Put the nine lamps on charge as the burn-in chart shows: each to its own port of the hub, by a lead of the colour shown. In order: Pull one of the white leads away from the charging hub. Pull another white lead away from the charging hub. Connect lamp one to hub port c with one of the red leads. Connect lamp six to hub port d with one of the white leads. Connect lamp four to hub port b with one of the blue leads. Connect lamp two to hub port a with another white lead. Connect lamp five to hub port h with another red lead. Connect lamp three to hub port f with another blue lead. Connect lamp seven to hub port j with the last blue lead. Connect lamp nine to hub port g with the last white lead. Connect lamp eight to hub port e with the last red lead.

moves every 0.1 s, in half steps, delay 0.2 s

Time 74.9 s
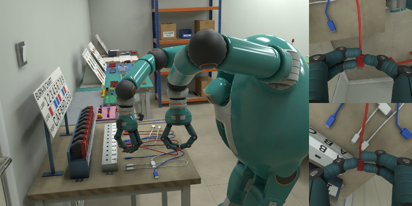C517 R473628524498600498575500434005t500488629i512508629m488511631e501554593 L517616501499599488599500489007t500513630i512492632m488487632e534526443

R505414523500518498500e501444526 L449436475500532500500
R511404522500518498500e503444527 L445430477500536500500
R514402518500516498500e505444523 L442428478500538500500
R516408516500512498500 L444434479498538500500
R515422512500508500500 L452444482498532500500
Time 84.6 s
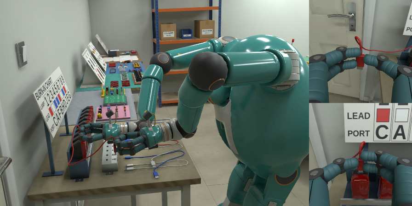C517 R430609517401499485485495599004t500488629i512508630m488511631e506557575 L467600473404511473473501596007t500513631i512492633m488487632e533539439

hold
hold
hold
R498504500500496500500
R498506500500492500500
R500506500500498500500
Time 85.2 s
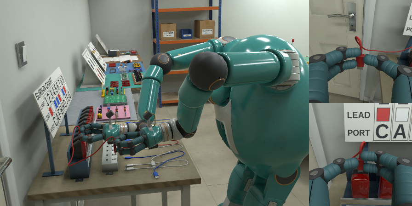C517 R430610517401499485485495599004t500488629i512508630m488511631e506557575 L467600473404511473473501596007t500513631i512492633m488487632e533539439

R502508500500506502500
R502510500500510500500
R500512500501508496500
R498512500501502494500
R498514500503494494500
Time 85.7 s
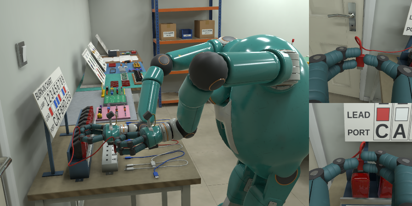C517 R430610517401498487487495599004t500488629i512508630m488511631e507558575 L467600473404511473473501596007t500513631i512492633m488487632e533539439

R500516502502490498500
R500516502500490502500
R500512502500498502500t500514491i500490494m500486493
R500512500500506500500
R500512500500506498500
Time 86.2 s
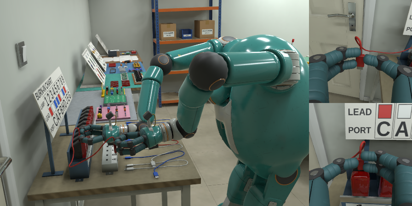C517 R430611517402499482483495598005t500488629i512508630m488511631e506558576 L467600473404511473473501596007t500513631i512492633m488487632e533539439

hold
hold
R500506500t500507496i500495497m500493497
R500500500t500500499i500499500m500499500
Rt500498500i500502500m500501500
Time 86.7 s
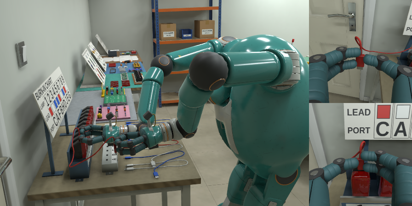C517 R430612517401499485486495599004t500488629i512508631m488511631e506559575 L468600473404511473473501596007t500513631i512492633m488487632e533539439

R502498498t500497500i500503500m500503500
R508496499t500496500i500505500m500504500
R516494502t500495500i500508500m500506499
R531490506m500504499
R545484510i500504500
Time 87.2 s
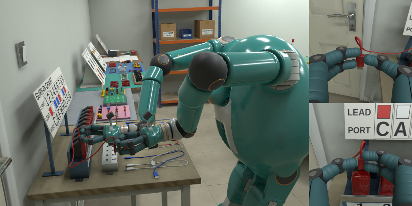C517 R431611517401500485485494599009t500486629i512510631m488513631e506558575 L467600474404511473473501596007t500513631i512492633m488487632e533539439

R552480521497500496500 L499504508
R554474537495500491500 L498506518
R555466562492500487500 L493508535
R554462580486500480500 L490510549
R551462591483500476500 L486514563498500500500
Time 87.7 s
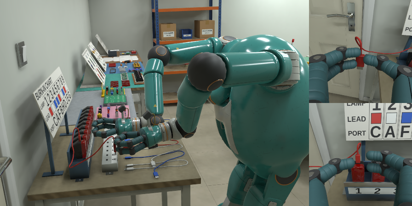C517 R443606522401503485485497599019t500482629i512517631m488518631e504548581 L467600475404511473473501596007t500513631i512492633m488487632e532540440

R546466597480502471500 L484516575
R539472600470506464500 L483518585
R531476605460510454500 L480520588
R524478612449518445500e544446661 L480522590
R521480618440528438500 L480522592
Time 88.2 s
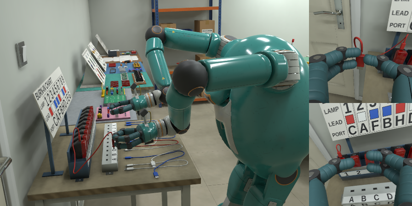C517 R457597547404525484488519598019t500482629i512517631m488518631e502530609 L463603493404511472473502596007t500513631i512492633m488487632e522547455

R521480620436538433500 L480524592
R521482618437546429500 L480526592
R521484606440552432500 L478526588
R522486592450554437500 L479526580t500488492i500511492m500512494
R526488576459556440500 L481526568500502500500t500486491i500513491m500513493
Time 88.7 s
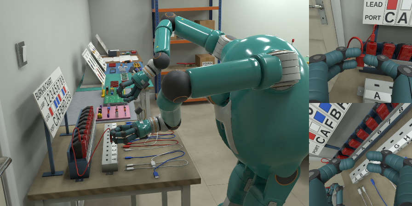C517 R464592579428567484540560569019t500482629i512517631m488518631e522518652 L457610519405511472472502596007t500513631i512492633m488487632e516557476

R532492565465556443500 L482526560t500485490m500514492
R537494559471558446500 L479530552
R539496558477560447500e524496515 L478534546t500488493i500511493m500511494
R538498551484558450500 L479538540502504498500t500488492i500511492
R535498543490552454500 L477538533502506498500t500486491i500513492m500513493
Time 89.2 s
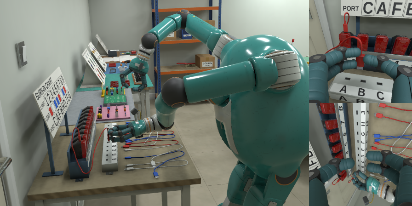C517 R471590598460590483589543516019t500482629i512517631m488518631e538517667 L452616536404511472472502596007t500513630i512492633m488487632e517567494

R528498532493544463500 L479534525500506498500t500485490i500514491m500514492
R521500523497532473500 L483528520i500514490
R512500514500518486500 L492516511502502500500i500513491
L499506504502502500500t500488493i500511493m500511494
hold
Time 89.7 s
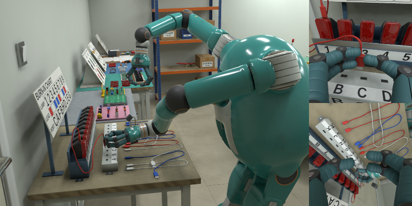C517 R482589610492598484593502464019t500482629i512517631m488518631e541517669 L446627546404512475475502597007t500513630i512492633m488487632e520575503

hold
L502506502
L505512505500502502500
L507516507499502504500
L505514505499500504500
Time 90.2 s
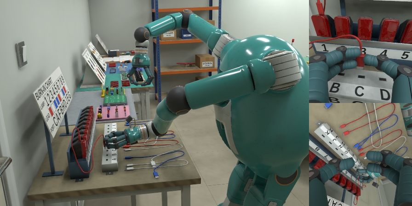C517 R482589611494599484592500462019t500482629i512517631m488518631e541517669 L446628546404512476476501597007t500513631i512492633m488487632e520576504

L504512502
L500510500
L500508500
Lt500487492i500512492m500512494
L500508500t500486491i500513491m500513493
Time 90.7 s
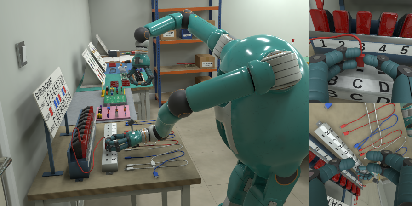C517 R482589611493599484592500462019t500482629i512517631m488518631e541517669 L447631548403509477477501597007t500513631i512492633m488487632e522579506

Lt500484489i500514490m500514492
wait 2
L500504500
L500498500
L502496500
L506498501
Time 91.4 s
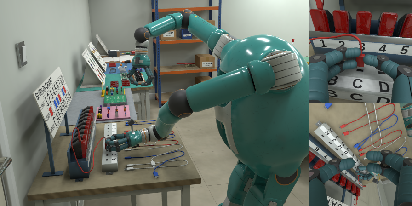C517 R482589611494599484592500462019t500482629i512517631m488518631e541517669 L447631548403510477477501597007t500513630i512492633m488487632e522579506

Lt500488492i500512492m500512493
L502502500t500488493i500511493m500511494
L502504500
R500502500 L502504500
L500504500
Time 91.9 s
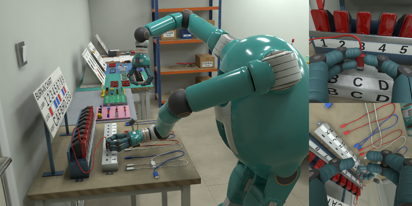C517 R482589611493599484592500462019t500482629i512517631m488518631e541517669 L448631548403510477477501597007t500513631i512492633m488487632e521579505

hold
hold
hold
L500502500500502500500t500488492i500511492m500512494
L500504500500506500500t500486491i500513491m500513493
L500506500t500485490m500514492
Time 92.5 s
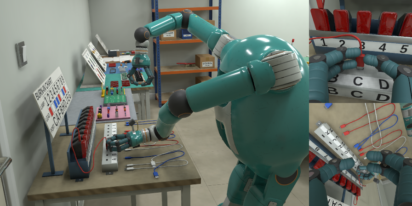C517 R482589611494599484592500462019t500482629i512517631m488518631e541517669 L448631548403510477477501597007t500513631i512492633m488487632e522579505

L502508500498498502500t500484489i500514490
L502510500498492502500
L500512500500490498500
L500512500
L500514498501502494500
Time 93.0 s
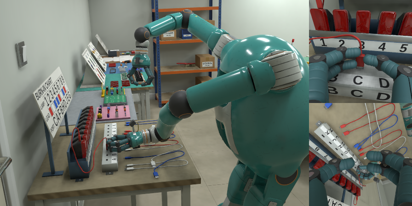C517 R483589611494599484592500462019t500482629i512517631m488518631e541517669 L448632548403508476477501597007t500513630i512492633m488487632e522580506

L500516498501508494500
L500516498500510500500
L502514498
L502514500500498500500
L500514500500494498500
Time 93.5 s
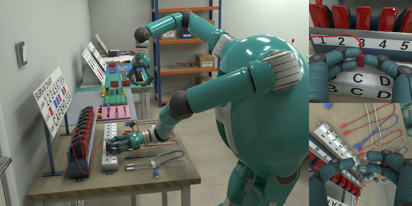C517 R483589611494599484592500462019t500482629i512517631m488518631e541517669 L448633548403509479479501598007t500513630i512492633m488487632e522580505

hold
hold
L500508498t500485490
L500504498t500489493i500509493m500510494
L500500500t500498497i500498496m500502497
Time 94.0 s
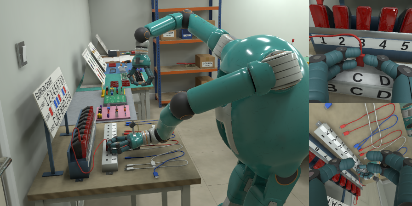C517 R483589611494599484592500462019t500482629i512517631m488518631e541517669 L448633548403509477477501597007t500513630i512492633m488487632e523581507

Lt500505500i500491498m500496499
L500498498t500506500i500490498m500495498
L502498498t500507500m500495499
L502498500t500503500i500496500m500498500
L506500503
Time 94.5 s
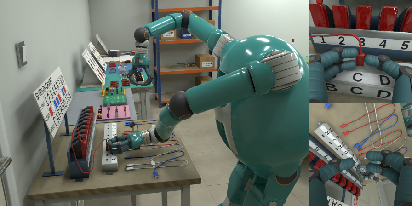C517 R482589611493599484592500462019t500482629i512517631m488518631e541517669 L448633548403510477477501597014t500517630i512486630m488484631e522581506

L512498504
L518496504t500499500
L524494505
L529492506
L529488506
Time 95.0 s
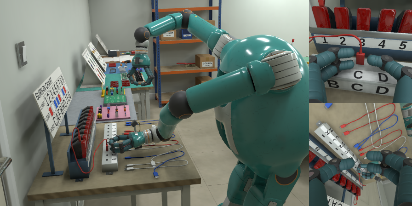C517 R482589611493599484592500462019t500482629i512517631m488518631e541517669 L450632548403510477477501597020t500519630i512482630m488482631e522580506

L528484500502500498500
L528478489506498499500
L529472480510498497500
L532466470515498494500
L531460464517496494500
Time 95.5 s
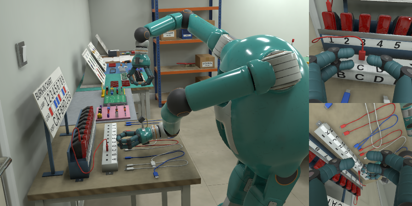C517 R482589611493599484592500462019t500482629i512517631m488518631e541517669 L458628549403511477477499597020t500519630i512482630m488482631e520577503

L529458459521494495500
L530458456523494493500
L528460453525494491500
L526462455527492491500
L526466457533488492500
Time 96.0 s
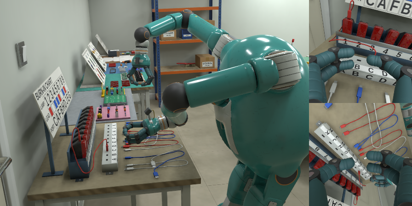C517 R482589611494599484592500462019t500482629i512517631m488518631e541517669 L467617538405521477473484595020t500519630i512482630m488482631e517568487

L524468457539484493500
L522468454549480492500
L523468451564472492500
L521468446574462491500
L519470446580454492500
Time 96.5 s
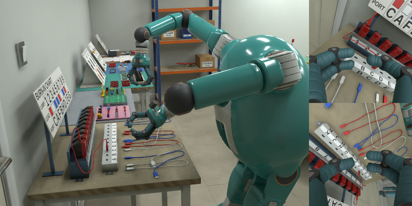C517 R482589611494599484592500462019t500482629i512517631m488518631e541517669 L474608526410537476460454579020t500519630i512482630m488482631e519565469

L519470446582446492500
L519470446584438493500e533520450
L519472448582432492500e522480454
L516472452578426492500e516446454
L516476456569424493500e513430459
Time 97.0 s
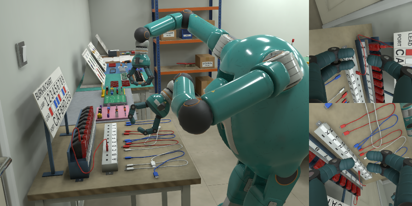C517 R482589611494599484592500462019t500482629i512517631m488518631e541517669 L480601513424560476436424514020t500519630i512482630m488482631e528572450

L518480458564422492500e515422460
L519486464555426493500e517424466
L516486470547428492500e517432474
L518486474543428492500e517450480
L519488474539426493500e516466482
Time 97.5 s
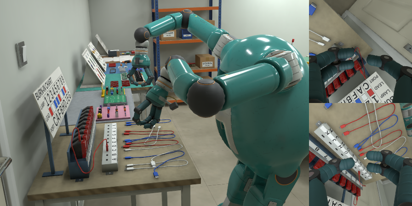C517 R482589611494599484592500462019t500482629i512517631m488518631e541517669 L486594499447582478461453421020t500519630i512482630m488482631e532554439

L519492474535424492500e512482485
L517490476533422492500e514476486
L519492478529420494500e514478488
L519488480525422493500
L519492480519426492500e511486491
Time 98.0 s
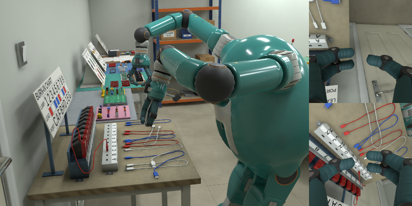C517 R482589611494599484592500462019t500482629i512517631m488518631e541517669 L492592492468593480525488404020t500519630i512482630m488482631e537544434

L516496482515432492500e509476493
L514494486513438494500e507482495
L511496489509446495500e504496497
L509496493506458497500e502498498
L509498495504470497500
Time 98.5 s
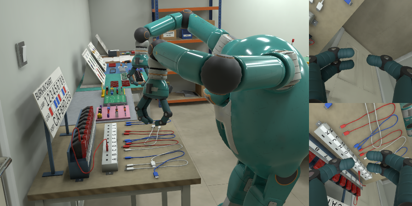C517 R482589611494599484592500462019t500482629i512517631m488518631e541517669 L497590487487598483581500441020t500519630i512482630m488482631e540540431

L504502497500484498500
hold
L500500500500500500500
hold
R498502498500502500500 L499504506500496500500t500502500i500499500m500499500
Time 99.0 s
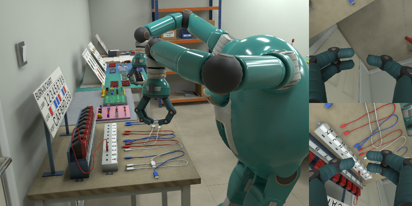C517 R482589611493599484592500462019t500482629i512517631m488518631e541517669 L499589486493598483592500462020t500519630i512482630m488482631e540539431

R492506485500512498500 L496522532502480500500
R485512474501522494500 L492540561504462501500t500501500
R477518463503532492500 L489556581506452501500m500499500
R472520454503540492500e452482451 L488566591506446501500
R471522448503544492500 L490572591504446501500
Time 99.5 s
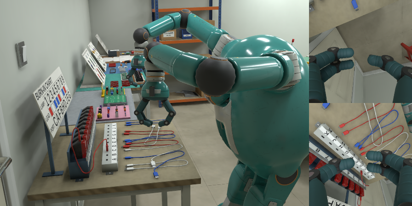C517 R481590608494599485590499456019t500482629i512517631m488518631e538516666 L499592491495599484596500472022t500520630i512481630m488482631e535542436

R471522446503548494500 L491572584504452501500
R469528446505550493500 L493574572504462501500
R467524443505550495500 L494568558502474502500
R469524444505548495500e455496430 L496570548502482502500
R471522448504546497500 L497572538502488500500
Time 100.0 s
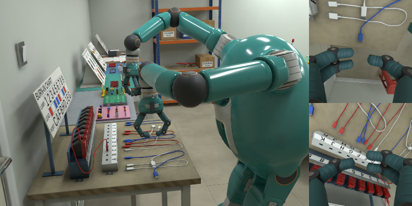C517 R473597594496600492561496421019t500482629i512517631m488518631e523513651 L496613516503599488598500522022t500520630i512481630m488481631e523555454

R472520452504542497500 L498568530502492500500
R475518458502538498500 L497556524
R482514467502530498500 L498538516500498500500
R487510476502520498500 L499518508
R494506487502512500500 L500506502
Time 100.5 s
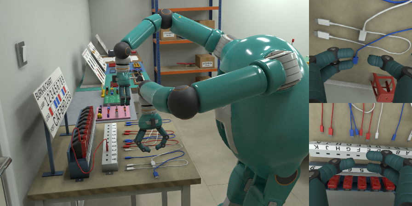C517 R465603580498600498523499403019t500482629i512517631m488518631e512514633 L495631526504599489595500533022t500520630i512481630m488481631e520566464

hold
hold
hold
L499520506503510494500
L499538510504518488500e500514518
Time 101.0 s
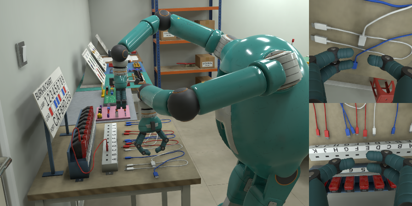C517 R463604577498600500513500401019t500482629i512517631m488518631e510515628 L494634527504599489594500533022t500520630i512481630m488481631e520568465

L499544510504520488500
L497538510503516492500
L499532504501510494500
L500520502
L500512500
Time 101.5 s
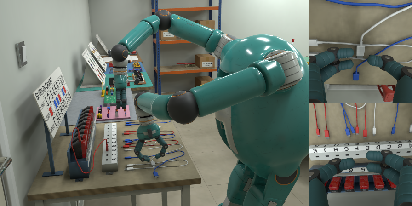C517 R463604577498600500513500401019t500482629i512517631m488518631e510515628 L494641529510599490597492521022t500520630i512481630m488481631e520572469

L498510500
L493506505500502500500
L489502511500506500500
L479500519500510500500i500499501
L470500526500512500500
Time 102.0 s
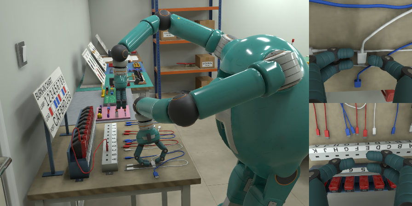C517 R463604577498600500513500401019t500482629i512517631m488518631e510515628 L494646530512599490598490518022t500520630i512482630m488481631e520574471

L468500528500512500500
L468500528500512500500
L475500525500512502500
L483500520501508504500
L492504513501504506500
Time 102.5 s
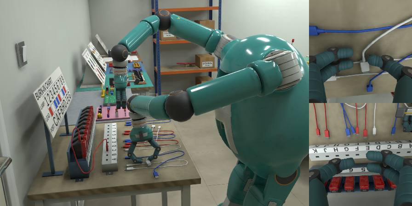C517 R463604577498600500513500401019t500482629i512517631m488518631e510515628 L486646537511599489599490507022t500520630i512481631m488481631e519573481

L501506508501502510500
L503506504500500512500
L504508503498500512500
hold
L504504501500500502500
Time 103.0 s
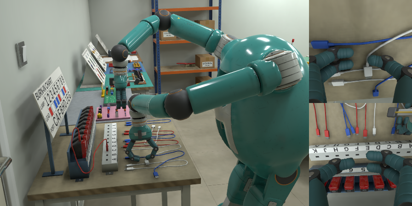C517 R463604577498600500513500401019t500482629i512517631m488518631e510515628 L484647540503599489600497503022t500520630i512481630m488481631e518573483

L502504500
hold
L502502500i500499502
L508500499494494499500
L514496498488486498500
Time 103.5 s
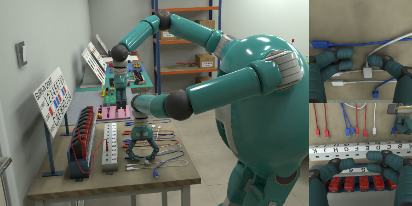C517 R463604577498600500513500401019t500482629i512517631m488518631e510515628 L484647540500599488600501503022t500520629i512481629m488481631e519573483

L515494492484484496500i500499502
R500498500 L510494487486486496500
L507496481490488499500e496490501
L505496474492490501500i500501499
L505498480494494499500
